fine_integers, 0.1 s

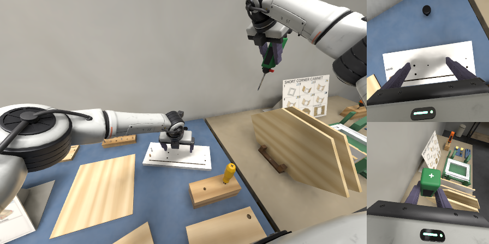R 581 -559 441, 12 -70 -70, -99 -17 0, 42. L 539 -122 55, 28 -12 -95, -39 -92 0, 120. Base. Camera 151 -27 565, 73 -23 -64, -30 -95 0
58112,-55897,44124,19246,-16247,8062,4168,53894,-12248,5453,29813,-6015,4689,12000,0,0,0

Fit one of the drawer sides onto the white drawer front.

58078,-55843,44254,19231,-16240,8073,3173,53954,-12054,3652,29789,-5973,4709,12000,26,-2,4
